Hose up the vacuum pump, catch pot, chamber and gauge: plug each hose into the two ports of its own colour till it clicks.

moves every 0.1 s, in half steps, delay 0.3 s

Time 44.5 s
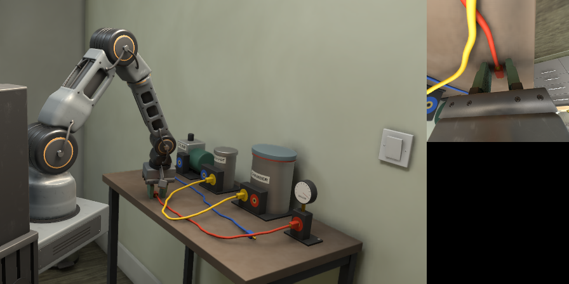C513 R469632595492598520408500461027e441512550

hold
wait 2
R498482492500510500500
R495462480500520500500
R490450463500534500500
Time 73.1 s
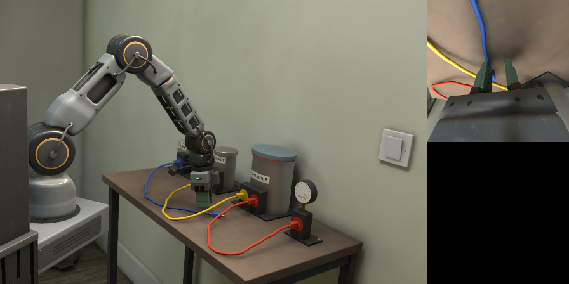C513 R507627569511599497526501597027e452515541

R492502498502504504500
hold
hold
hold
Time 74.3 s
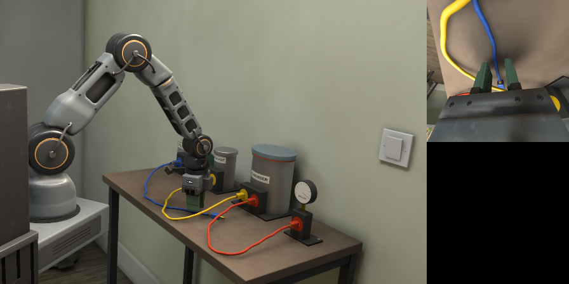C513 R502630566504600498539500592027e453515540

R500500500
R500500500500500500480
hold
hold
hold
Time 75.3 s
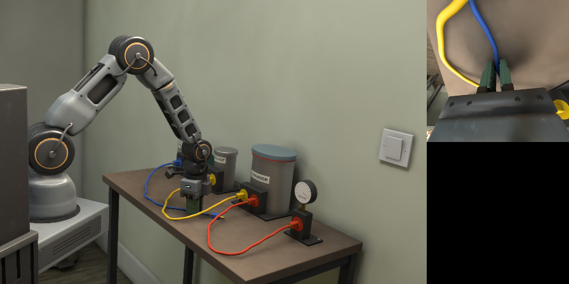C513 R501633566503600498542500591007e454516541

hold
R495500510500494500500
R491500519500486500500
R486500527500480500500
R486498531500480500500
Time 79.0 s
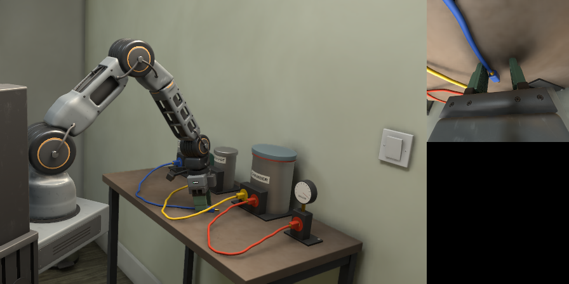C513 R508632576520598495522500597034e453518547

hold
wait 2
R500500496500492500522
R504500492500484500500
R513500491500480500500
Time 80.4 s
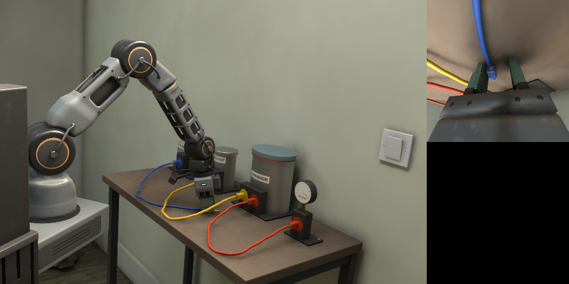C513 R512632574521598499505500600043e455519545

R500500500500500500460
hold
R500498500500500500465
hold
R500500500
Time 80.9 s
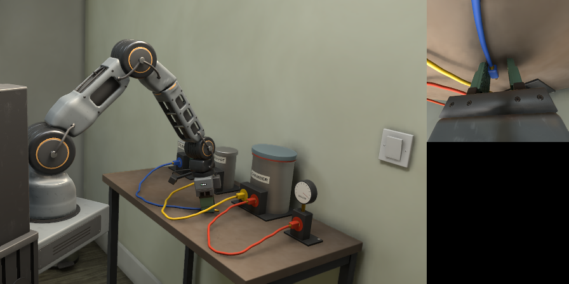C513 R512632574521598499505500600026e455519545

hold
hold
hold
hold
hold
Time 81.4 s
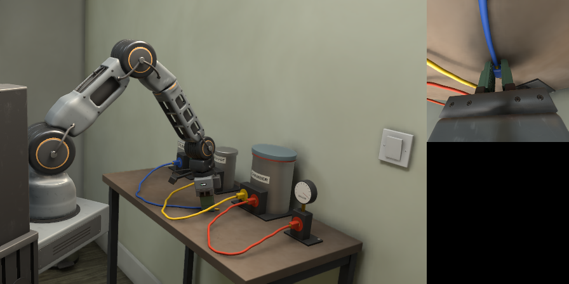C513 R512632574521598499505500600015e455519545

R498480504500498500500
R495456510500494500500
R487426523500488500500
R478414541500482502500
R462428570500472502500
R450456595500462502500
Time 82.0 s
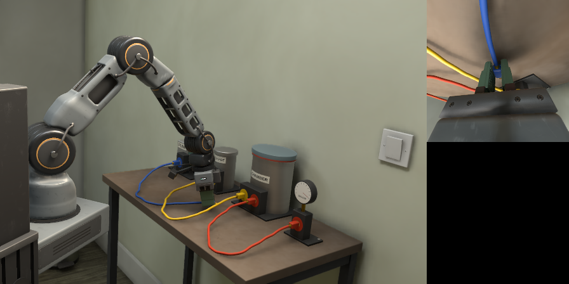C513 R511624576521598500501500600015e450514543

R443482611500458502500
R441494613500456502500
R446502605502458502500
R452508595502462502500
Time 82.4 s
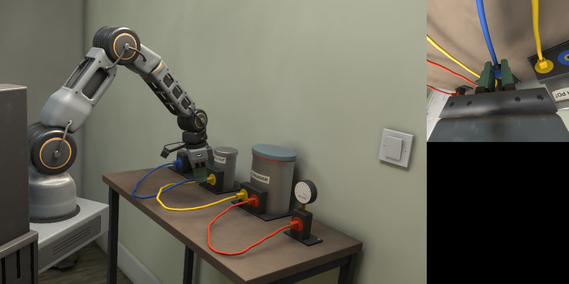C513 R502613594520598504477501597015e443511546

R469520580502470502500
R484530565500474500500
R501540544500482500500
R510540527500488500500
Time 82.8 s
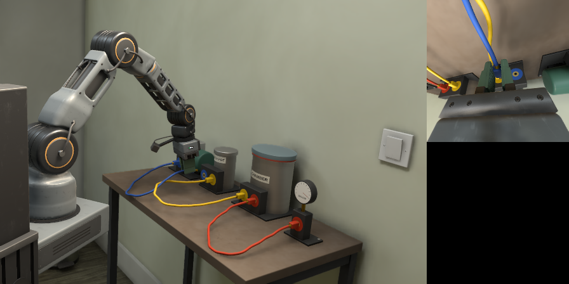C513 R492615614517598509451500587015e441515555

R509526511
R504508502502498500500
hold
hold
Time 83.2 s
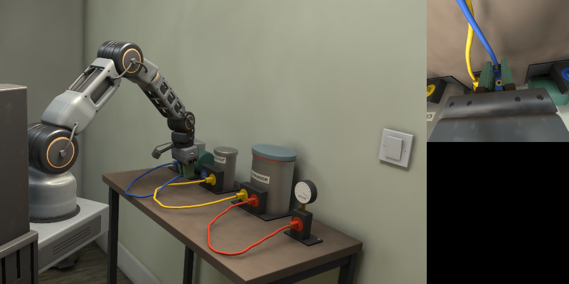C513 R493622620516598511443500582015e444521561

R516500503
R530500506
R534500508498502500500
R527500510
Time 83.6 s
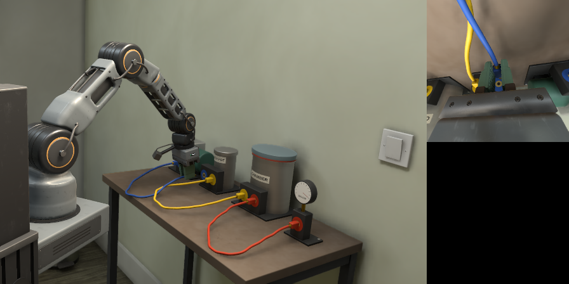C513 R494622620516598511442500582015e444522561

R523500511
R521500511
R519500513502500500500
R521500513502500498500
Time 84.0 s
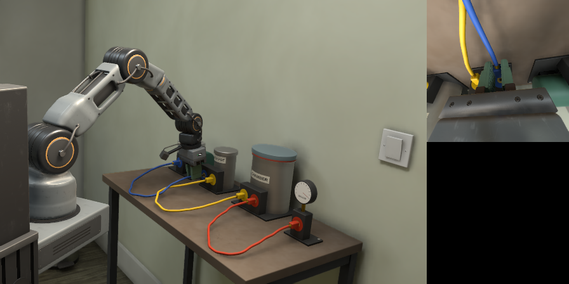C513 R500622622516598510443501582015e447525562

R525500514502500496500
R525500514
R527500516504502494500
R529502518506502492500
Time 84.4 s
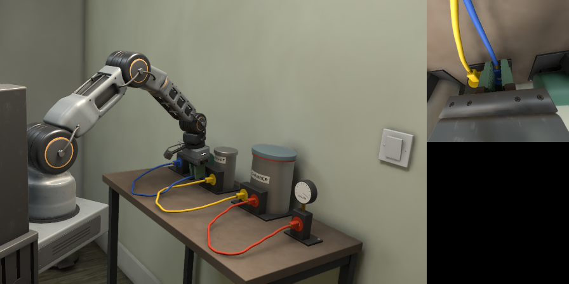C513 R502622624515598510443500582015e449528564

R529502518
hold
hold
R517500509
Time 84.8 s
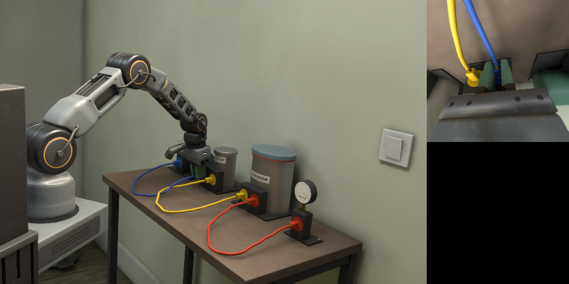C513 R503622625516598511443500582015e449529564

R512500505502500498500
R506500500
R502500498500502500500
R500500498
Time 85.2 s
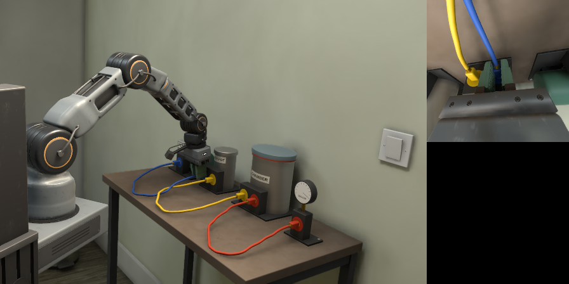C513 R503622625516598511443500582015e449528564

R500500498
hold
hold
R500500498498500500512
hold
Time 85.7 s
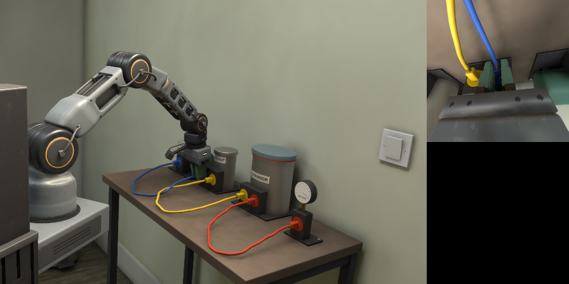C513 R503622625516598511443500582015e449528564

hold
hold
hold
hold
hold
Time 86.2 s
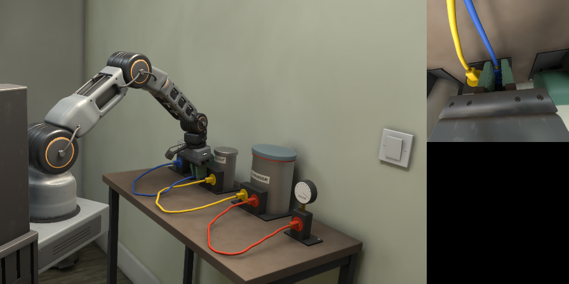C513 R503622624516598511443500582026e449528564

hold
R492482496500500500540
R485462489502502500540
R469434478502502502540
R456418469500500504540
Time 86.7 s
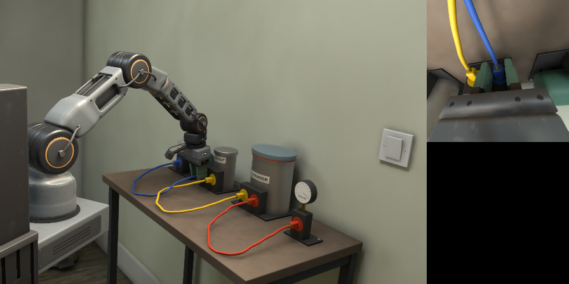C513 R502621624516598511443500582027e448527563

R444408463496500506540
R436408456494500508500
R435412454494500508500
R438418456496500508500
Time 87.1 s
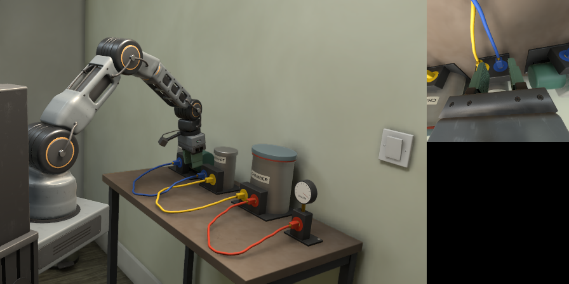C513 R494605618514598511443499582048e440515555

R450436465496500508500
R465456476496500506500
R483478487
hold
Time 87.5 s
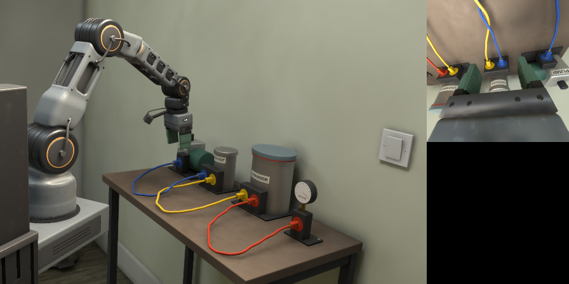C513 R482589610509599508443499582070e430505544

hold
hold
hold
hold
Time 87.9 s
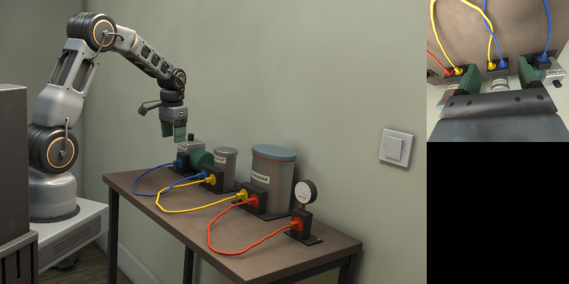C513 R480586608508599506443499582070e428504542

hold
hold
hold
hold
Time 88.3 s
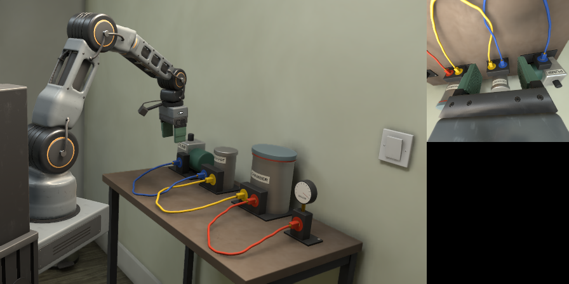C513 R480586608508599506443499582070e429504542

hold
hold
hold
hold
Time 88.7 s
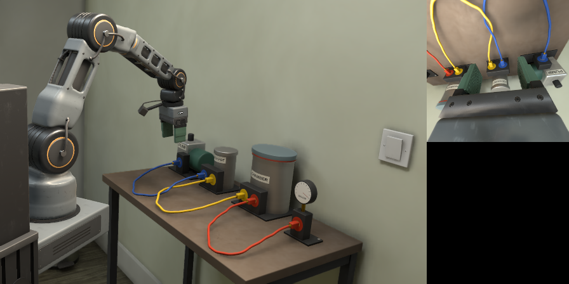C513 R480586608508599506443499582070e429504542

done
